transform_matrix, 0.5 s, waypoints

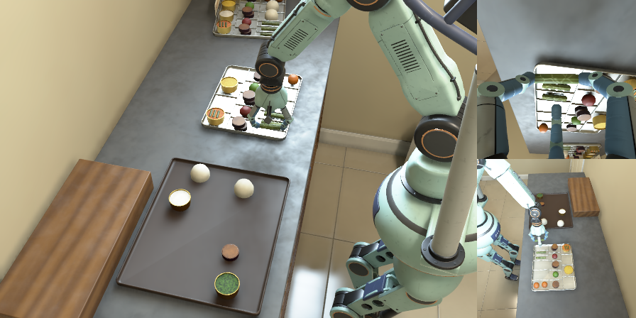R 434 -91 76, 4 -19 -98, 97 -21 8, 65, tips 0 -43 147, 37 22 146, -32 19 146. Base. Camera 55 933 1067, 29 -62 -73, -91 -42 -1
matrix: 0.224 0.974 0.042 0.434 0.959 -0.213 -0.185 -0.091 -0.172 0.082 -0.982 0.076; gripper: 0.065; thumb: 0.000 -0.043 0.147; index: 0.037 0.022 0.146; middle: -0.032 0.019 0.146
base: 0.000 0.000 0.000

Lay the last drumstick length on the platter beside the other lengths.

matrix: 0.351 0.936 0.031 0.446 0.918 -0.338 -0.208 -0.126 -0.184 0.101 -0.978 0.056; gripper: 0.051; thumb: 0.000 -0.038 0.146; index: 0.032 0.016 0.145; middle: -0.032 0.018 0.146
